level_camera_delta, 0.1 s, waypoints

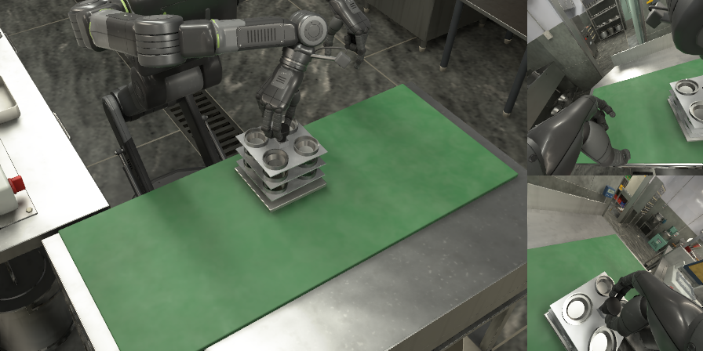R 46 905 1023, 0 100 0, -60 0 -80, 30, tips 13 24 124, 24 68 125, 7 69 125, -10 42 57, -22 41 51. L 194 856 1223, -13 98 -16, -79 0 61, 44, tips 15 -6 124, 15 -87 125, 6 -43 74, -10 -40 66, -21 -39 59. Base. Camera 1079, 1 72 70, 100 -1 0

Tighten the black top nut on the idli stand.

R499499500500444500504t501498500i500502500m500502500r501499501l501499500 L500500500501501499499t501499500i500500500m500500499r500500500l500500499 B501500501
